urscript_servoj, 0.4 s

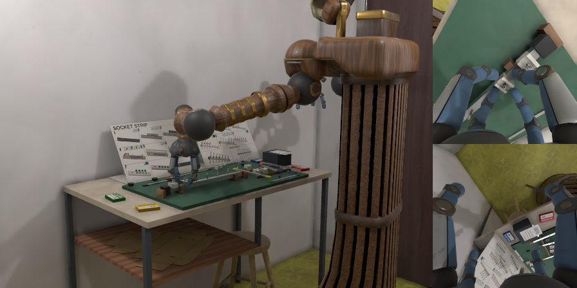R joints 102 116 -95 106 114 -79 -89, 450 -677 318, 0 0 -100, 0 100 0, 195, tips 0 -110 179, 109 0 179, 0 109 179, -109 0 179. L joints 67 77 -97 118 75 -90 -54, 581 322 69, 0 0 -100, 27 96 0, 43, tips 0 32 179, 31 0 179, 0 -31 179, -31 0 178. Torso joints 342. Base. Camera -612 1918 573, 53 -83 -17, -84 -54 0
servoj([1.7773, 2.0247, -1.6493, 1.8487, 1.9940, -1.3805, -1.5578]) # right
rq_move(0) # right
set_thumb([0.000, -0.110, 0.179]) # right
set_index([0.109, 0.000, 0.179]) # right
set_middle([0.000, 0.109, 0.179]) # right
set_ring([-0.109, 0.000, 0.179]) # right
servoj([1.1618, 1.3357, -1.6887, 2.0547, 1.3010, -1.5763, -0.9369]) # left
rq_move(199) # left
set_thumb([0.000, 0.032, 0.179]) # left
set_index([0.031, 0.000, 0.179]) # left
set_middle([0.000, -0.031, 0.179]) # left
set_ring([-0.031, 0.000, 0.178]) # left
set_torso([0.342])
set_base([0.000, 0.000, 0.0000])

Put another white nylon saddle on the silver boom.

servoj([1.1270, 1.3768, -1.6070, 2.0886, 1.3769, -1.6342, -0.8930]) # left
rq_move(213) # left
set_thumb([0.000, 0.028, 0.178]) # left
set_index([0.026, 0.000, 0.177]) # left
set_middle([0.000, -0.027, 0.177]) # left
set_ring([-0.026, 0.000, 0.176]) # left
set_base([0.000, 0.000, -0.0001])
